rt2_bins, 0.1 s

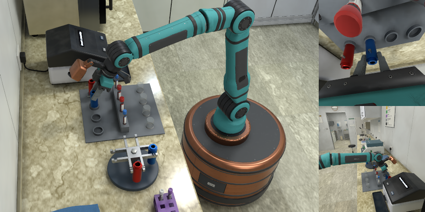R 833 109 80, 46 -4 -89, 8 100 0, 31. Camera 1034 1313 1225, -27 -66 -70, -95 31 8

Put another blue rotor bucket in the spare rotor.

0 128 133 140 129 128 136 205
